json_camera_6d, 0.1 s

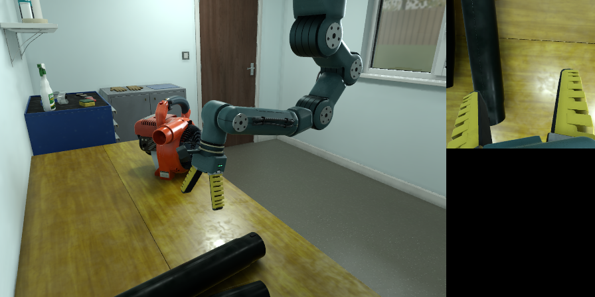R -60 139 803, -20 96 18, -73 -27 62, 92. Camera 584, 0 -94 -34
{"arm": {"position": [-0.060, 0.139, 0.803], "rotation": [-0.648, 0.004, -0.762, -0.734, -0.273, 0.623], "gripper": 0.092}}

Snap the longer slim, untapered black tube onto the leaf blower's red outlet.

{"arm": {"position": [-0.059, 0.177, 0.760], "rotation": [-0.683, -0.090, -0.725, -0.683, -0.273, 0.678], "gripper": 0.092}}
